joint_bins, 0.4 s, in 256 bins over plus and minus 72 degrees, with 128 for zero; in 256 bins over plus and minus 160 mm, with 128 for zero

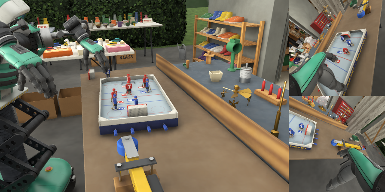R joints 121 93 -76 120 -99 89 -141, 457 -404 227, 0 0 -100, 97 -25 -1, 96, tips 15 -12 123, 21 106 124, 4 106 125, -13 107 122, -28 104 102. L joints 112 36 -80 116 68 -82 59, 506 8 165, 3 2 -100, -93 36 -2, 89, tips 15 5 124, 23 -99 125, 7 -99 125, -10 -40 66, -22 -39 60. Torso joints 150. Base. Camera 834 -1010 468, -10 91 -39, 100 9 -3

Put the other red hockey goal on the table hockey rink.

128 128 128 128 128 128 128 255 128 128 128 128 128 128 128 128 128 128 128 128 128 128 128 118 168 134 134 151 151 70 239 128 128 128 128 128 128 128 128 128 128 128 128 128 128 128 128 128 128 128
